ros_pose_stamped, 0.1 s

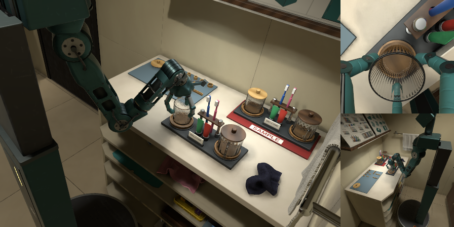R 462 -130 87, 13 -9 -99, -92 -40 -8, 76, tips 0 -47 152, 40 23 152, -40 23 152. Base. Camera -263 -728 821, 57 52 -63, 72 -69 8
pose: {position: {x: 0.4617, y: -0.1301, z: 0.0868}, orientation: {x: 0.831, y: -0.550, z: 0.079, w: 0.005}}
gripper: {position: 0.0761}
thumb: {thumb_x: 0.0000, thumb_y: -0.0468, thumb_z: 0.1521}
index: {index_x: 0.0398, index_y: 0.0230, index_z: 0.1521}
middle: {middle_x: -0.0402, middle_y: 0.0232, middle_z: 0.1523}
base: {forward: 0.0000, left: 0.0000, turn_left: 0.000}

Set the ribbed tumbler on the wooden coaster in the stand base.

pose: {position: {x: 0.4617, y: -0.1302, z: 0.0821}, orientation: {x: 0.831, y: -0.550, z: 0.079, w: 0.005}}
gripper: {position: 0.0615}
thumb: {thumb_x: 0.0000, thumb_y: -0.0287, thumb_z: 0.1484}
index: {index_x: 0.0193, index_y: 0.0100, index_z: 0.1461}
middle: {middle_x: -0.0202, middle_y: 0.0092, middle_z: 0.1463}
